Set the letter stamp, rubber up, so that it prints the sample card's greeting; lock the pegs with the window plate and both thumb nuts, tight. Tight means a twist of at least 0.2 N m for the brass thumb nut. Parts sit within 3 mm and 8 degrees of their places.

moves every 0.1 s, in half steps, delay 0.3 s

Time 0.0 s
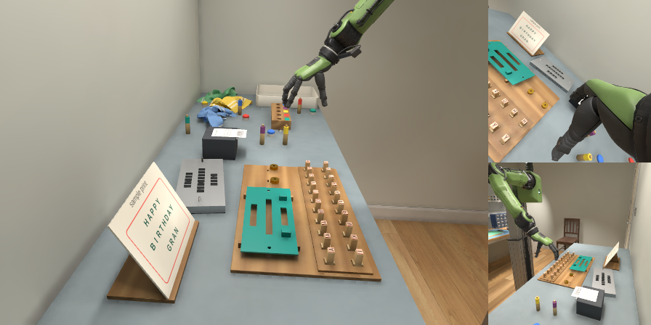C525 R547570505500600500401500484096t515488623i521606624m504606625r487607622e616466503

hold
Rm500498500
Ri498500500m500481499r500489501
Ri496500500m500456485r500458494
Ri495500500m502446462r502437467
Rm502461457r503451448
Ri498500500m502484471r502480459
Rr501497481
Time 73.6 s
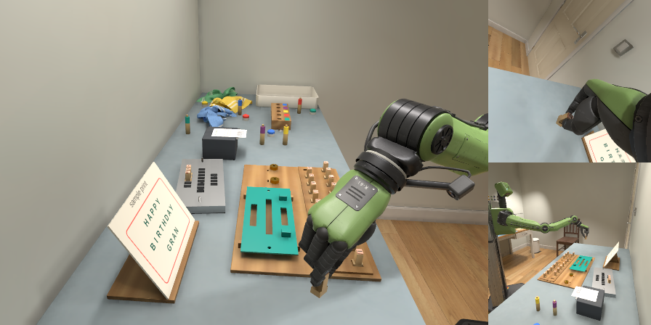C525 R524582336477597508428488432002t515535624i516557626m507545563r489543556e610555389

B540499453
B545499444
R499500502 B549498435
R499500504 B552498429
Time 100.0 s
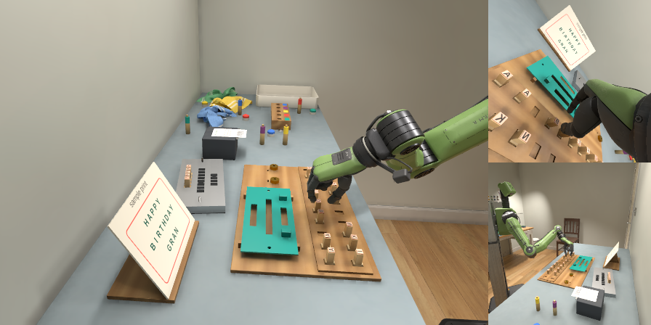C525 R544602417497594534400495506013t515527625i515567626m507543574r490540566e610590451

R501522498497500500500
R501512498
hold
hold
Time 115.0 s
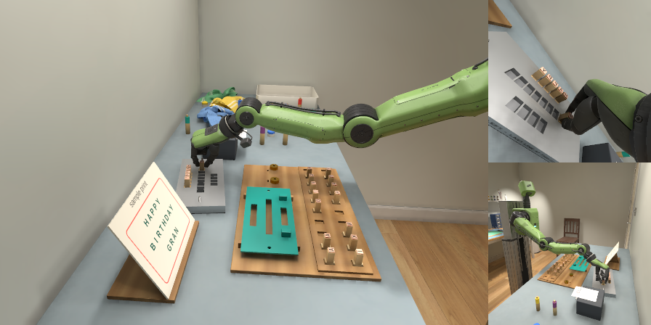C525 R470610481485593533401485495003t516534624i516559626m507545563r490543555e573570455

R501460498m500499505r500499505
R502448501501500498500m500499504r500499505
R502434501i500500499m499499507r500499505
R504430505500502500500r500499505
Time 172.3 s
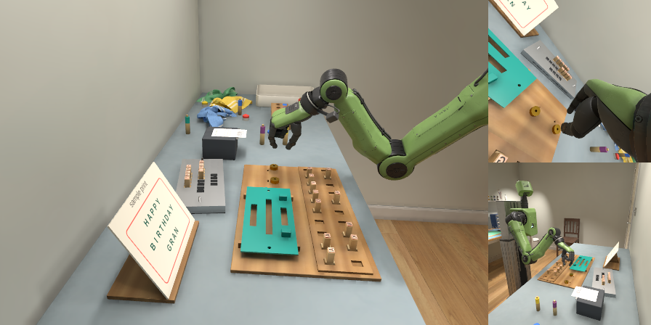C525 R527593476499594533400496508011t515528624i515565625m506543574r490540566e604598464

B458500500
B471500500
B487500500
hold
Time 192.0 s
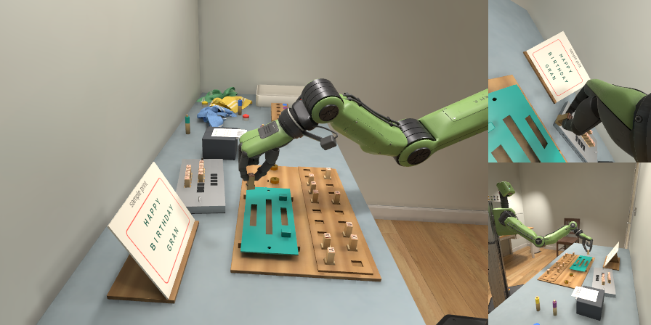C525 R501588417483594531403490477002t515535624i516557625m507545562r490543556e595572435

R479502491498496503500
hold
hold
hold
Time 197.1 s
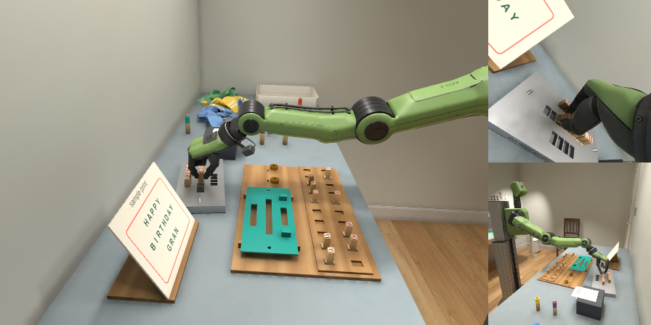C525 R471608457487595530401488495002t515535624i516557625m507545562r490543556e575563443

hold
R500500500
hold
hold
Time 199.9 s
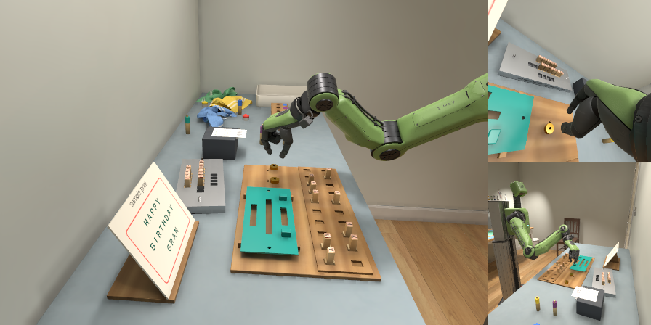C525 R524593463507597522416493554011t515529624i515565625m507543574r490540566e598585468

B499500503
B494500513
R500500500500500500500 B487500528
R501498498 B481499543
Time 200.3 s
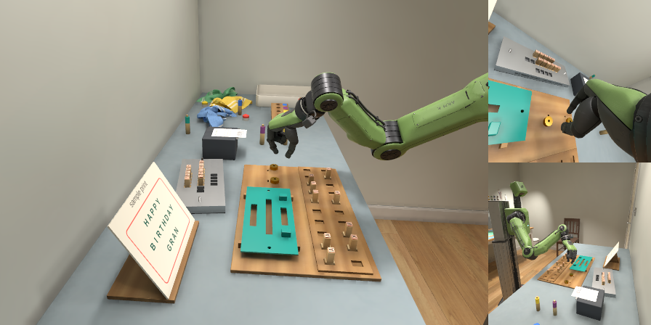C525 R526593464508597522418494557011t515529624i515565625m507543574r490540566e598585469

B476499555
B472498564
R501500498 B468498572
R501500498500498500500 B466498576
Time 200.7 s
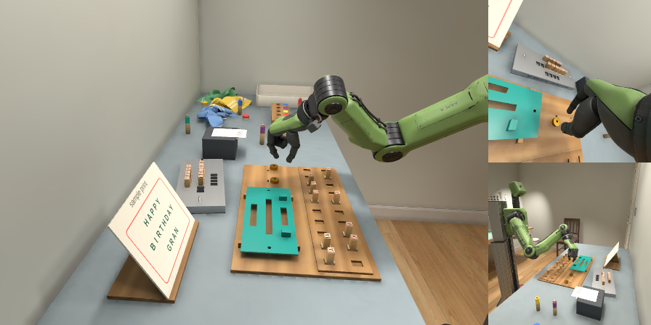C525 R526593454507597522414494551011t515529624i515565625m507543574r490540566e598585464

R501498498 B466498575
B467498574
B469498569
B473498561
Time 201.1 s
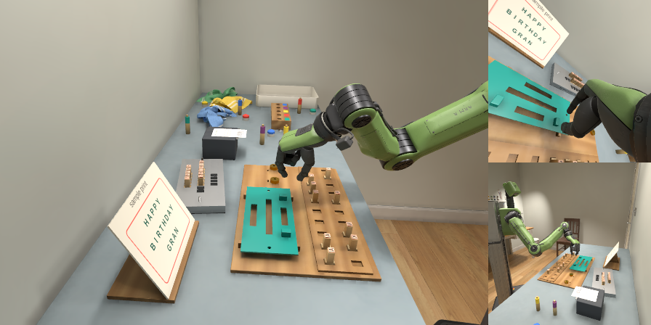C525 R529593427502597523406494532011t515529624i515565625m507543574r490540566e598585451

B478499550
B484499535
R497502500 B490499521
R499502502500502500500
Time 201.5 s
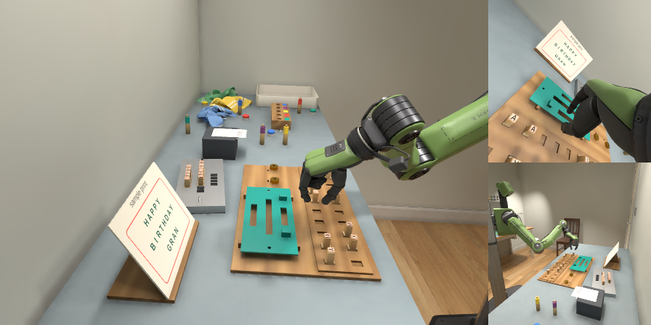C525 R538593400497597523401494512011t515529624i515565625m507543574r490540566e600585438

R499502502
hold
hold
hold
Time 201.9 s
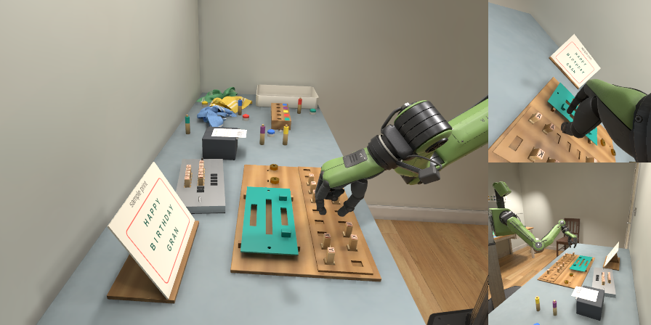C525 R543593392496597523400494505011t515529624i515565625m507543574r490540566e602585434

hold
hold
hold
hold
hold
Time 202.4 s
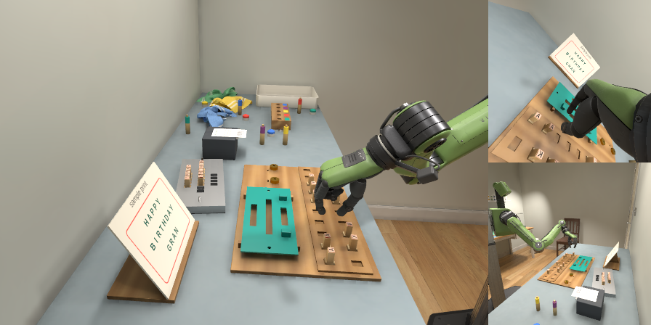C525 R542593392496597523400494506011t515529624i515565625m507543574r490540566e602585434

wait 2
R504524505501500498500t500498500i499501500
R504548511501502498500
R501558511501502498500i500501500
R500552507
R500546503498500499500
R502538501
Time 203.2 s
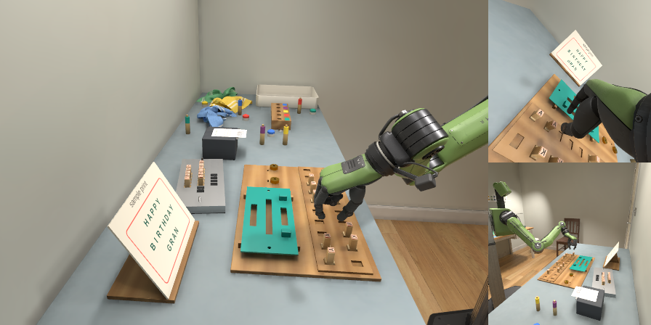C525 R543598393497597524400495506012t515527624i515566625m507543574r490540566e603587436

R502530501
R500522500497500500500
R501512498
R501504498
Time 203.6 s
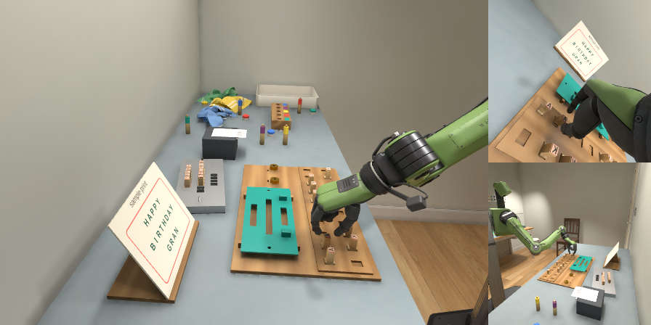C525 R543608394497597524400496507013t515527624i515566625m507543574r490540566e606590439

hold
hold
hold
hold
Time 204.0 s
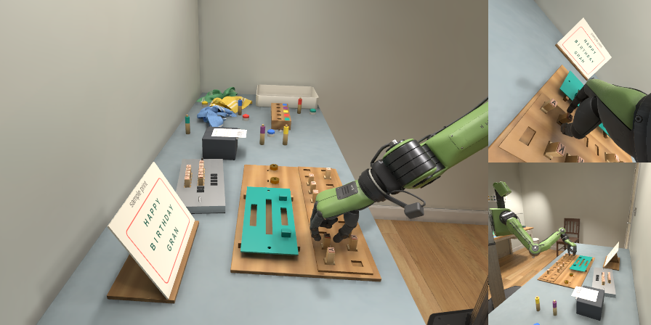C525 R543611394497597523400495507013t515527624i515566625m507543574r490540566e608591440

hold
Rt500505500i500495500
hold
Rt500505500i500495500
Rt500504500i500495500
Rt500504500i501495500
Rt500504500i501494500
Rt500502499i500496499
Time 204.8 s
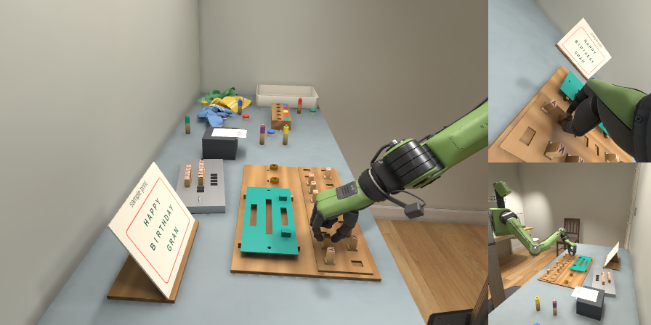C525 R543611394497597523400495507005t515532624i515561626m507543574r490540566e608591440

Rt501507497i501491496m500500498r500500498
Rt501513495i502487494m500500497r500500497
Rt501515495i502487495m500500497r500500497
R500490500m500500497r500500497
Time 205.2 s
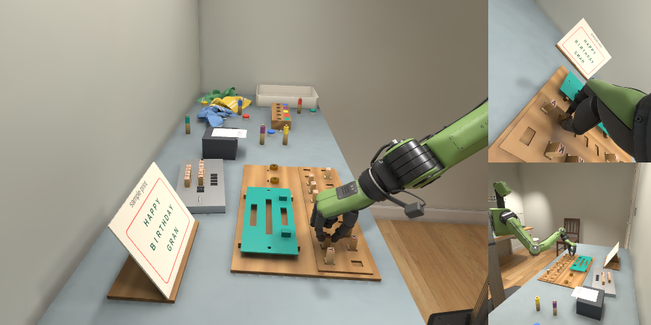C525 R543611394497597523400495507003t515533624i516558626m507543574r490540566e608591440

R500470500503500500500t502514496m500500497r500500497
R498448496504496501500t502513496m500500497r500500497
R496432489504490501500m500500497r500501497
R486430472504482501500
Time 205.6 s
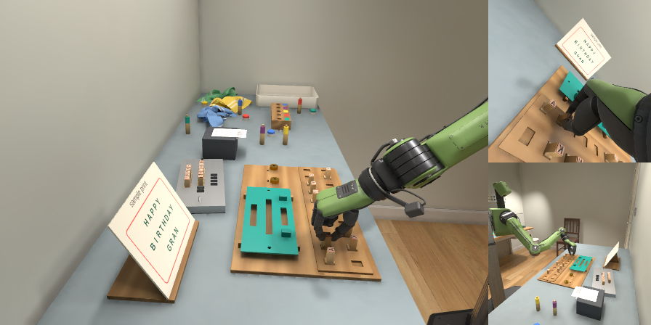C525 R543609394497597523400495507001t515534624i516557625m507544570r490540562e607591440

R475436448499474502500m500500497r500501498
R465450428496470502500
R459464415493468502500m500500497r500501498
R457476409493468502500
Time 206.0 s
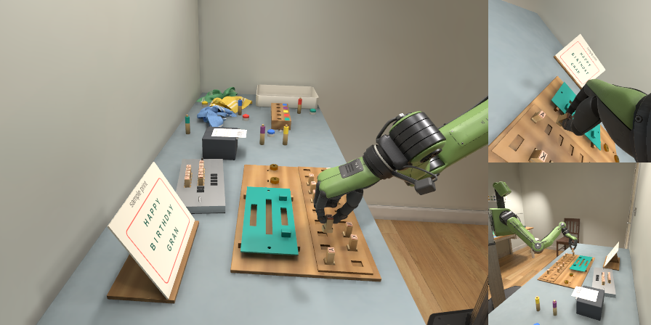C525 R541596390494597525400495497001t515535624i516557625m507544567r490541558e603587435

R456486406493468502500
R455492405495468504500m500501499r500501499
R455498405496468505500
R455500405498468506500
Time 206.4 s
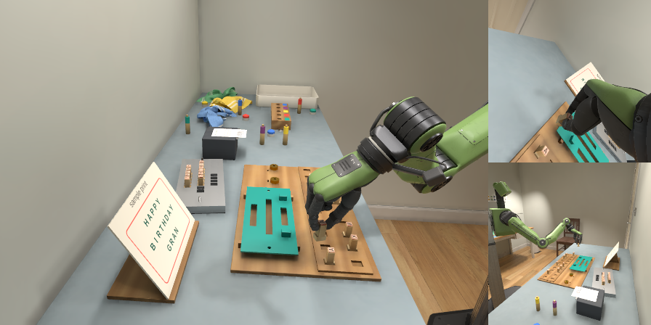C525 R532589372488597519403493475001t515535624i516557625m507544564r490542556e601583420

R458500404498468506500
R460500411501470506500
R462500418501474506500
R467502429501478506500
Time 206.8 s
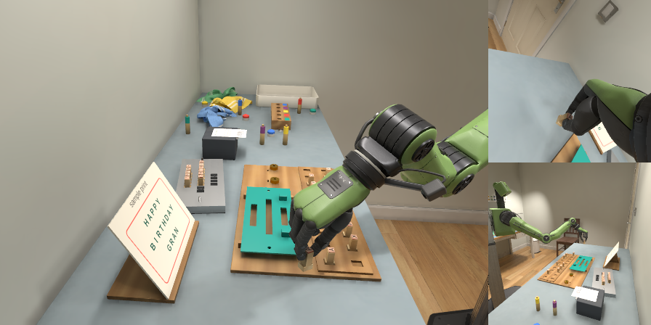C525 R522588353482597514412491453002t515535624i516557625m507545563r490543555e600576405

R472502438499480504500
R480500457499486504500
R491500478
hold
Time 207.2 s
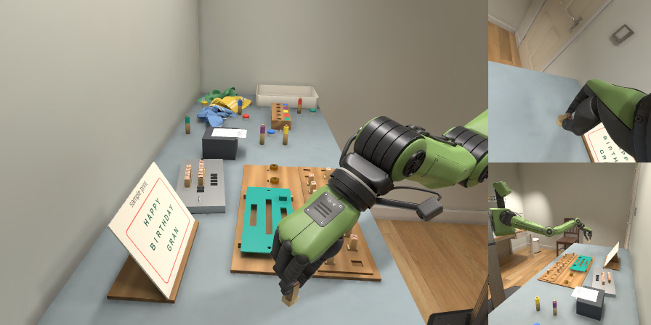C525 R514588336477597511423489438002t515535624i516557625m507545563r490543555e599563392

hold
hold
hold
hold
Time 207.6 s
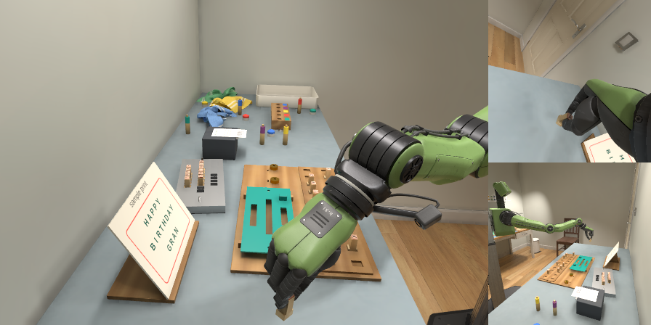C525 R512588332475596510426488434002t515535624i516557625m507545563r490543555e598556388

B503500494
B507500482
B512500470
R496502502 B516499461
B520499452
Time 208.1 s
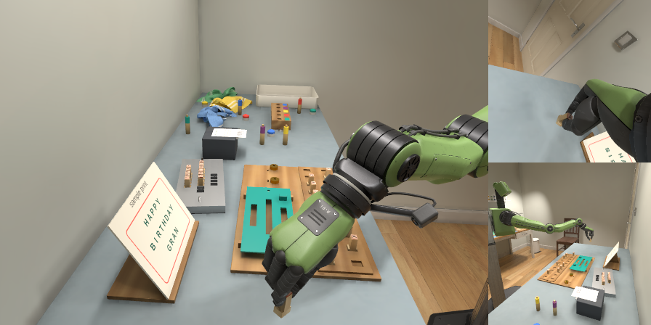C525 R511588335475596510424488436002t515535624i516557625m507545563r490543555e598556388

R499500502 B523499444
B526499437
R499500502 B528499432
R499500502 B529499429
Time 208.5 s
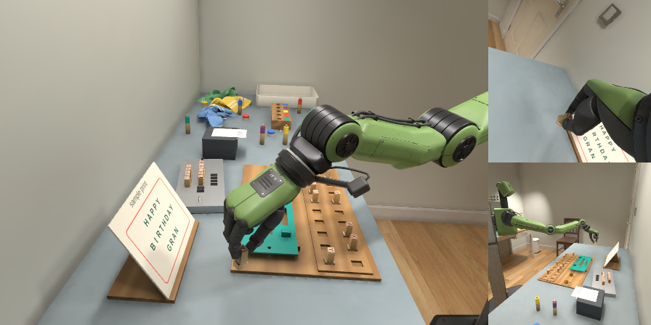C525 R496588359477596514416488447002t515535624i516557625m507545563r490543555e591556399

B529499427
R502500501 B528499427
B526499431
B524499437
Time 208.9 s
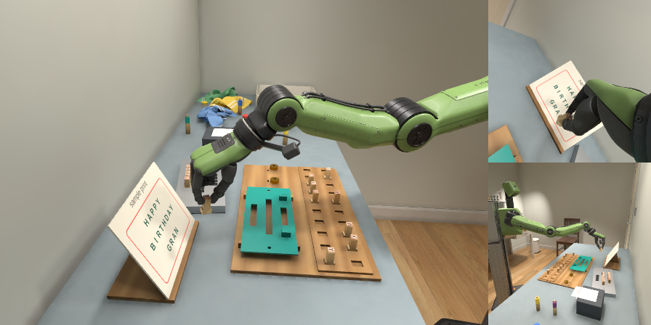C525 R479588399481596518407488467002t515535624i516557625m507545563r490543555e581556416

B521499444
R501498498 B517499453
R501498498 B513500463
B508500475
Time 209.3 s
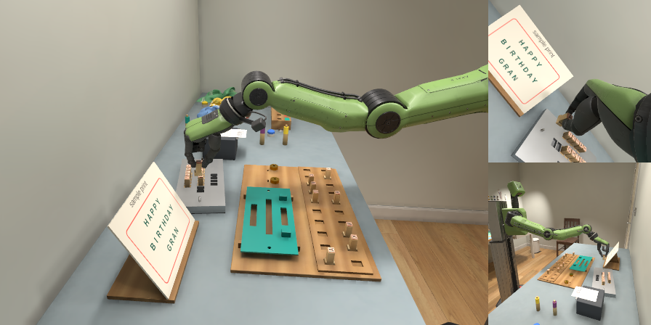C525 R472588438485596522402488486002t515535624i516557625m507545563r490543555e575556435

R502498497 B504500487
R501498496
Rt503513496
hold
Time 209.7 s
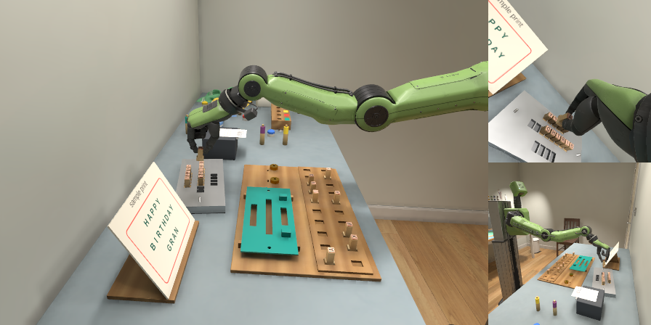C525 R472588456487596523401488495002t515535624i516557625m507545563r490543555e574556445

R502500501
hold
hold
hold
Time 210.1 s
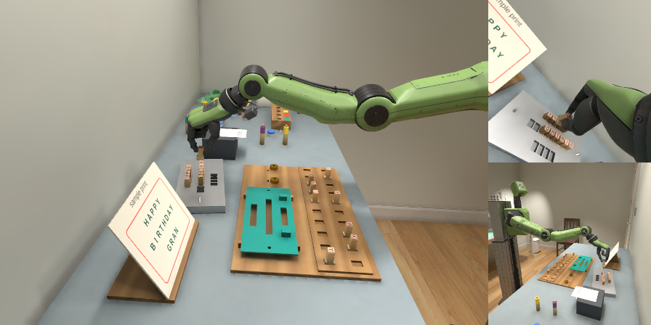C525 R472588456487596523401488495002t516534624i516557625m507545563r490543555e574556446

hold
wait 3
R499524489498500499500
R499548479496500499500
R499560479
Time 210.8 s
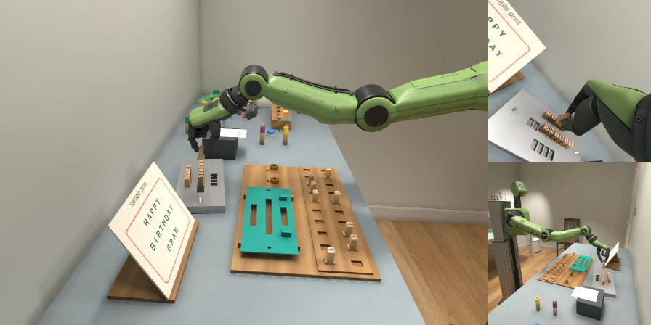C525 R472588457487596523401488496002t516534624i516557625m507545563r490543555e574556446

R499556489498498499500
R499548494
R500538497
R500532500
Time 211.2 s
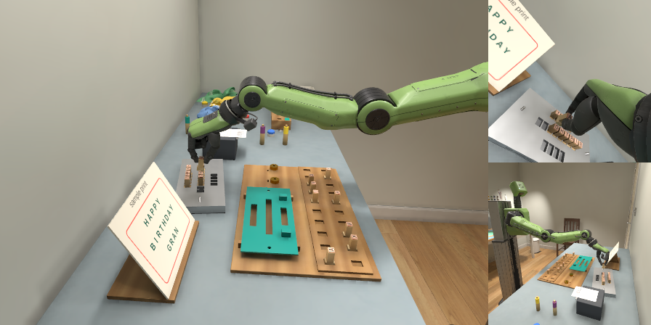C525 R472596453487597521401488496002t516534624i516557625m507545563r490543555e575558445

R500524500
R500512500
hold
R500500500
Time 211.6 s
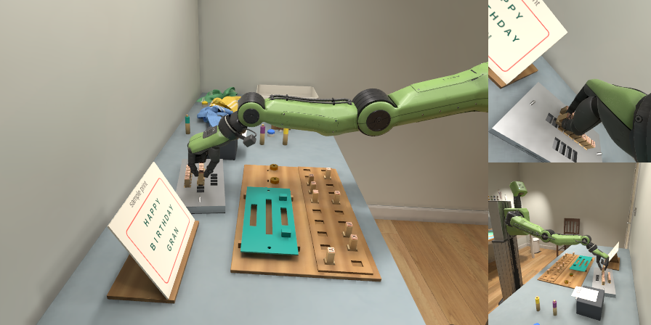C525 R472605453488597521401489495002t516534624i516557625m507545563r490543555e575558444

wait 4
R500500500
R500504500t500513496
hold
R498504499
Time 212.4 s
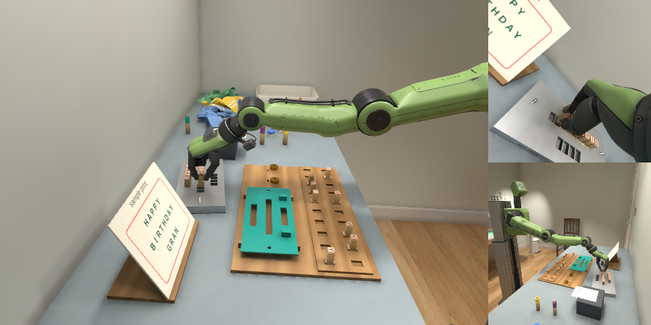C525 R472607453488597521401489495002t516534624i516557625m507545563r490543555e574558444

R500504500500500500500
hold
R503504500
R500506500
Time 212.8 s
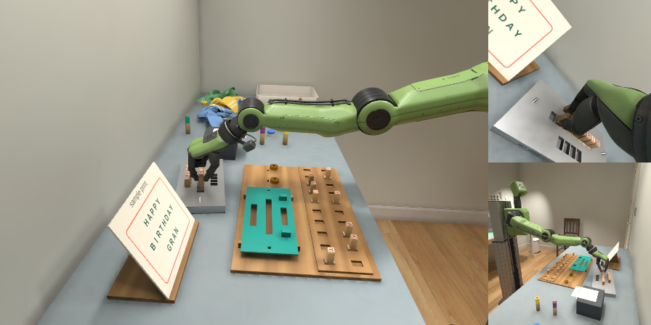C525 R472608453488597520401489495002t515535624i516557625m507545563r490543555e574557444

R497510500498500499500
R496510499
hold
R498502499500500500500
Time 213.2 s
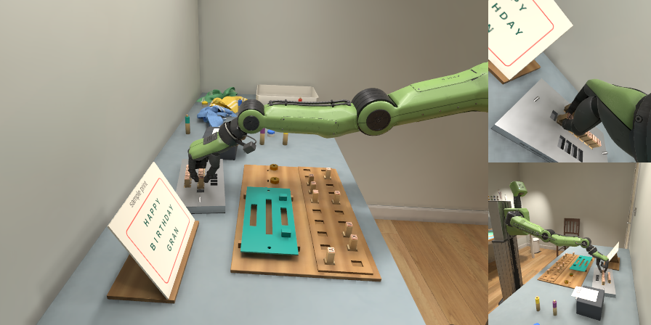C525 R472609453488597520401489495002t515535624i516557625m507545563r490543555e574558444

hold
hold
Rt502510497i502490497
Rt501503499i501497499
